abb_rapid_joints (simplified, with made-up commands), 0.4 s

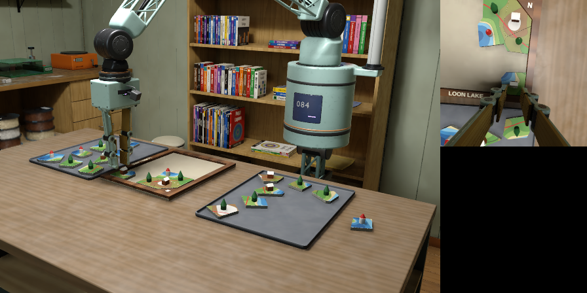R joints 17 63 75 0 42 -103, 938 -274 865, 0 0 -100, 100 -6 0, 32. Torso joints 240. Camera 1838 663 1298, -81 -51 -29, -54 84 2
MoveAbsJ [16.7,63.0,74.9,-0.3,41.9,-102.8], v10, fine, tool0;
g_MoveTo 32.4;
Set_torso [239.5];

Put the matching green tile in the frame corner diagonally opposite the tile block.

MoveAbsJ [21.7,64.7,67.5,-0.3,47.6,-95.0], v300, fine, tool0;
